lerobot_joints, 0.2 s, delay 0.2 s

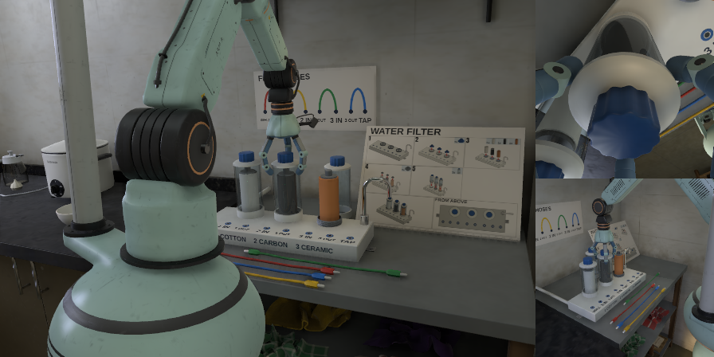R joints -25 33 94 -3 49 172, 486 227 192, 1 0 -100, -83 -56 -1, 72, tips 0 -45 146, 38 22 146, -38 22 146. Torso joints 318. Base. Camera -372 -605 495, 66 70 -27, 71 -70 -6
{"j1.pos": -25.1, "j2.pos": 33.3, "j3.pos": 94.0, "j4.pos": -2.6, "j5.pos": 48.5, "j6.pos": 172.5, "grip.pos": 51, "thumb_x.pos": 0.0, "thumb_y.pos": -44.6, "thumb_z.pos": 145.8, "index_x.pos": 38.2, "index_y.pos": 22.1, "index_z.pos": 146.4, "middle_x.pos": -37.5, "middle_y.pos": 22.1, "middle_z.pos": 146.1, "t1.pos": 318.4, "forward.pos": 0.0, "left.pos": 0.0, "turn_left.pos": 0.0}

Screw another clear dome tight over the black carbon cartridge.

{"j1.pos": -25.0, "j2.pos": 33.1, "j3.pos": 94.1, "j4.pos": -2.5, "j5.pos": 48.4, "j6.pos": 172.2, "grip.pos": 56, "thumb_x.pos": 0.0, "thumb_y.pos": -49.4, "thumb_z.pos": 146.1, "index_x.pos": 41.9, "index_y.pos": 24.7, "index_z.pos": 146.7, "middle_x.pos": -41.2, "middle_y.pos": 24.5, "middle_z.pos": 146.4, "t1.pos": 318.5, "forward.pos": 0.0, "left.pos": -0.1, "turn_left.pos": 0.0}
